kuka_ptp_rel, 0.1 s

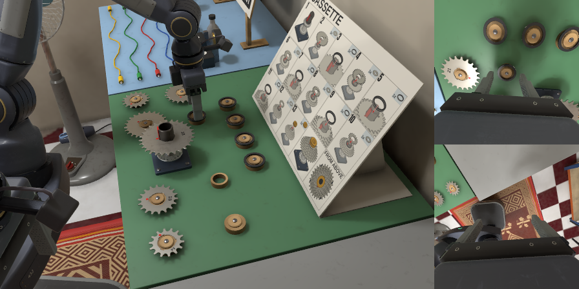R joints -2 0 2 90 -20 92 4, 372 -297 246, 0 0 -100, 0 -100 0, 110. L joints 6 22 -8 99 -20 57 18, 448 329 40, 1 0 -100, 34 -94 0, 57. Torso joints 408. Base. Camera 634 -540 665, -12 76 -64, 99 10 -7

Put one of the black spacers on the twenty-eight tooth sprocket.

L: PTP_REL {A1 0.17, A2 0.50, A3 -0.08, A4 0.04, A5 -0.02, A6 -0.60, A7 -0.04}
